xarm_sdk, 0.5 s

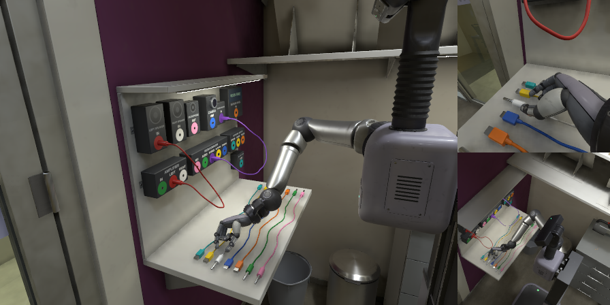R 472 69 33, 2 77 -64, 100 -3 0, 12, tips 12 22 104, 13 57 106, 5 36 62, -8 34 55. Base. Camera 143 675 534, 42 -86 -30, -90 -43 -4
arm.set_servo_cartesian([472.3, 68.9, 33.1, 180.0, -50.0, 88.5])
arm.set_gripper_position(123)
arm.move_thumb(12.4, 22.2, 104.5)
arm.move_index(12.7, 56.7, 105.5)
arm.move_middle(5.4, 36.2, 62.1)
arm.move_ring(-8.0, 34.0, 55.0)
base.move(0.0, 0.0, 0.0)

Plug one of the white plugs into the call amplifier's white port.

arm.set_servo_cartesian([472.2, 90.4, 9.6, 180.0, -50.0, 88.2])
arm.move_thumb(12.6, 22.1, 104.5)
arm.move_index(12.6, 56.9, 105.5)
arm.move_ring(-8.0, 34.0, 55.1)
base.move(-0.1, 0.0, 0.0)
